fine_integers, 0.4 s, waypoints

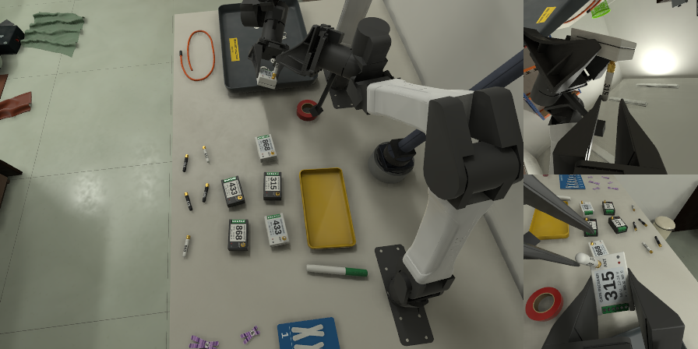R 288 -231 929, 31 83 -47, 94 -18 30, 44. L 253 -218 988, 78 -63 -2, 54 66 52, 25. Camera 355 299 1477, -3 -42 -90, -99 12 -2
28805,-23098,92923,-16885,-16660,-12985,4418,25311,-21799,98763,9127,13068,-1024,2516

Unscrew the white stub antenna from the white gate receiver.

29474,-22573,93323,-14353,-19737,-12478,3419,25710,-21846,98563,11426,12962,-2772,2515
